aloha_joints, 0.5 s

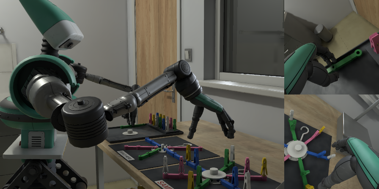R joints 62 65 -46 111 -120 79 -142, 524 -285 187, 0 0 -100, 100 0 0, 96, tips 15 -12 123, 21 106 124, 4 106 125, -13 107 122, -28 104 102. L joints 104 84 -120 84 58 -83 114, 385 646 32, 1 0 -100, 27 -96 0, 26, tips 15 -26 124, 24 -68 126, 6 -67 125, -10 -40 66, -21 -39 60. Torso joints 300. Base. Camera 187 -1243 441, 14 98 -13, 99 -14 -2
[1.816, 1.463, -2.092, 1.467, 1.005, -1.444, 1.985, 0.27, 0.015, -0.026, 0.124, 0.024, -0.068, 0.126, 0.006, -0.067, 0.125, -0.010, -0.040, 0.066, -0.021, -0.039, 0.060, 1.083, 1.142, -0.799, 1.943, -2.094, 1.378, -2.474, 1.00, 0.015, -0.012, 0.123, 0.021, 0.106, 0.124, 0.004, 0.106, 0.125, -0.013, 0.107, 0.122, -0.028, 0.104, 0.102, 0.300, 0.000, 0.000, 0.000]

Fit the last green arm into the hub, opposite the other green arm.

[1.803, 1.436, -2.086, 1.476, 1.015, -1.456, 2.016, 0.27, 0.015, -0.027, 0.124, 0.024, -0.068, 0.126, 0.006, -0.066, 0.125, -0.010, -0.040, 0.066, -0.021, -0.039, 0.060, 1.083, 1.141, -0.799, 1.943, -2.094, 1.378, -2.474, 1.00, 0.015, -0.012, 0.123, 0.021, 0.106, 0.124, 0.004, 0.106, 0.125, -0.013, 0.107, 0.122, -0.028, 0.104, 0.102, 0.300, 0.000, 0.000, 0.000]
